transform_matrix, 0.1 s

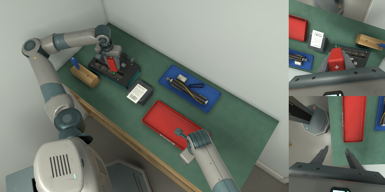R 503 -37 266, 0 0 -100, 94 34 0, 72. L 334 588 238, 1 -2 -100, -82 57 -2, 42. Base. Camera 303 -175 1297, 10 43 -89, 93 -36 -7
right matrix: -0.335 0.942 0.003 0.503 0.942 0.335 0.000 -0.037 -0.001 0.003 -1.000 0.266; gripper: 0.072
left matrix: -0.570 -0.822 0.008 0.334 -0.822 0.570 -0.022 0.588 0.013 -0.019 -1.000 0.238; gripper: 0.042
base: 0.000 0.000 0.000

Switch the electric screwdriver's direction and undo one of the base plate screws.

left matrix: -0.548 -0.836 0.007 0.330 -0.836 0.548 -0.006 0.602 0.001 -0.009 -1.000 0.216; gripper: 0.032
